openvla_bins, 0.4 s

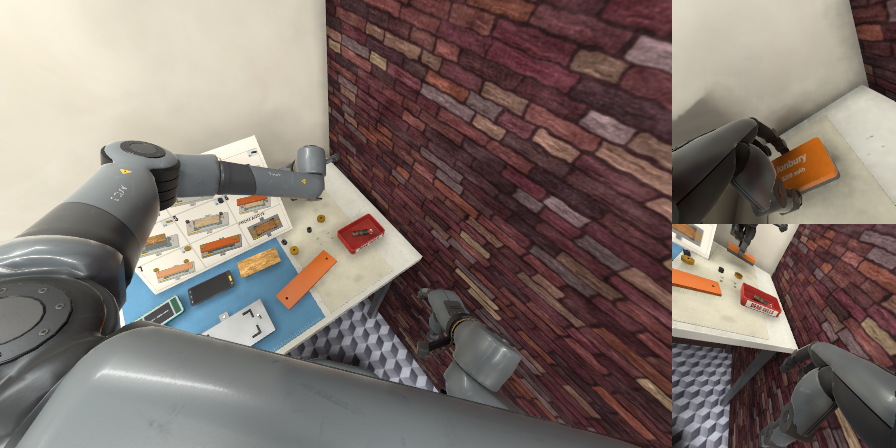R 225 223 609, 0 56 83, 6 -83 55, 53, tips 16 -1 124, 28 93 125, 6 44 75, -13 40 67. L -127 -124 837, -3 55 83, 69 62 -39, 30, tips 16 -14 123, 26 -75 125, 6 -45 64, -13 -42 57. Base. Head 12 56. Camera 1505, 0 -56 -83

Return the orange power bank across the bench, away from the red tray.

128 128 128 128 128 128 139 128 128 128 128 128 128 128 128 128 128 128 128 109 115 157 128 128 128 39 128 128 128 128 128 128 128 128 128 128 128 128 128 128 128 128 128
